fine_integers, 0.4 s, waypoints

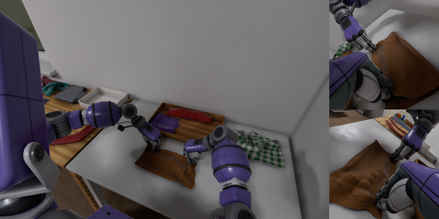R 561 -195 804, 0 5 -100, 0 100 5, 0, tips 15 38 125, 25 48 125, 8 50 126, -11 43 56. L 558 -4 804, 0 -5 -100, -1 100 -5, 0, tips 13 -39 125, 25 -49 125, 6 -52 126, -10 -43 56. Base. Camera 88 -302 1468, 71 34 -61, 41 -91 -3
56069,-19529,80438,79,-31379,-813,0,1539,3812,12489,2472,4809,12504,783,5040,12565,-1072,4292,5598,55772,-406,80356,85,-31398,777,0,1306,-3901,12501,2488,-4854,12515,567,-5198,12593,-987,-4288,5603,0,0,0

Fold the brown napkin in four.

56076,-19900,80428,78,-31383,-671,4048,1509,1899,12435,2381,7402,12539,581,7538,12545,-988,4053,6509,55771,-9,80345,91,-31398,634,4022,1481,-1801,12450,2351,-7396,12557,643,-7482,12550,-982,-3990,6635,15,0,0
